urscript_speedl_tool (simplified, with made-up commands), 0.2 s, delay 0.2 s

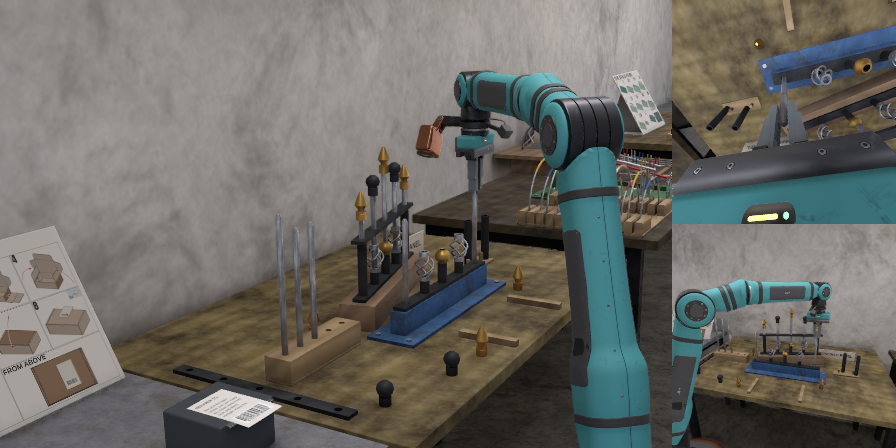R 316 392 1992, 0 100 0, -55 0 -84, 11. Base. Camera 1410, -1 23 97, 100 3 0

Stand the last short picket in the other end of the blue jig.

speedl(in_tool([0.001, -0.001, 0.039, 0.00, 0.00, 0.00]), a=5)
rq_move(254)
set_base([0.000, 0.000, 0.00])
